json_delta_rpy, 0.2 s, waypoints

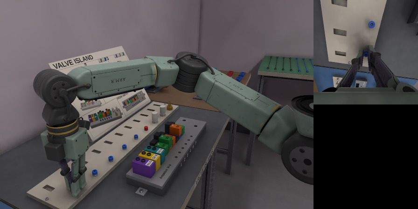R 722 232 37, 0 0 -100, -98 -17 0, 11. Base. Camera 333 535 425, 43 -82 -38, -89 -46 -2

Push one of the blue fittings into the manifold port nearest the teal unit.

{"arm": {"position": {"x": -4.2, "y": -5.9, "z": 27.0}, "grip": 0.00}}
